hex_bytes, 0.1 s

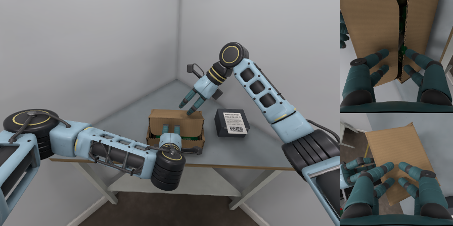R 62 403 404, -55 83 -9, 39 35 85, 8, tips 19 -12 131, 19 12 131, -19 12 131, -19 -12 131. L 5 473 322, 4 61 79, -3 79 -61, 30, tips 19 24 131, 19 -22 131, -19 -23 130, -19 24 131. Base. Head 3 47. Camera 601, 0 73 68, 100 0 0

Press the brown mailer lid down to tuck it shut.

7DF7F08287C880E7DEECE800800800800800800800800800800800800800835814800800800B778008008008007F27FF800800800800800800800800800800800
